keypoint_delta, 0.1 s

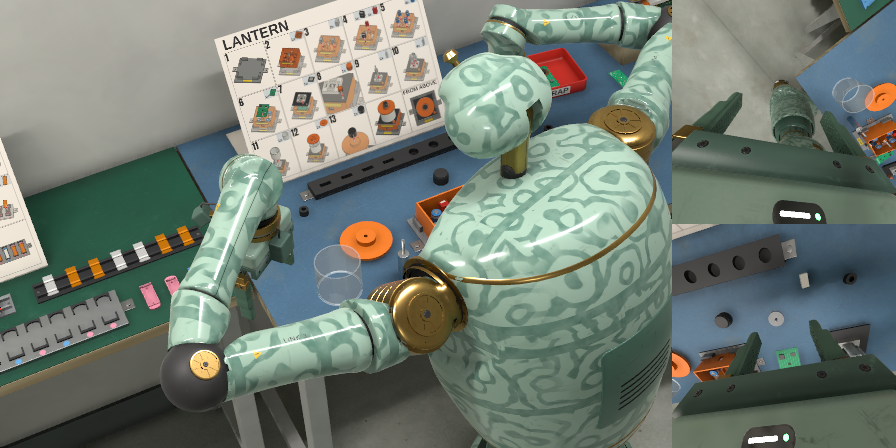R 217 1366 1621, 0 100 1, 91 0 42, 68. L -192 1254 1137, 0 100 0, 46 0 89, 110. Base. Camera 1471, -5 71 71, 100 7 0

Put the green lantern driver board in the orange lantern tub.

R500500501500501499500501499 L500500500 B495503500
